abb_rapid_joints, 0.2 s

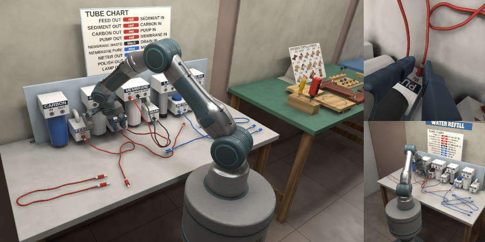R joints -39 42 90 -28 50 41, 567 321 65, 25 -26 -93, -25 92 -32, 22. Torso joints 96. Base. Camera -648 506 796, 80 -35 -49, -37 -93 6
MoveAbsJ [-38.9,41.7,89.9,-27.8,49.6,40.8], vmax, fine, tool0;
g_MoveTo 21.6;
Set_torso [95.8];
Set_base [0.0,0.0,0.0];

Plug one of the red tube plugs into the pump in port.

MoveAbsJ [-39.1,32.9,98.6,-23.3,49.3,43.1], vmax, fine, tool0;
g_MoveTo 31.6;
Set_base [-0.2,0.0,0.0];
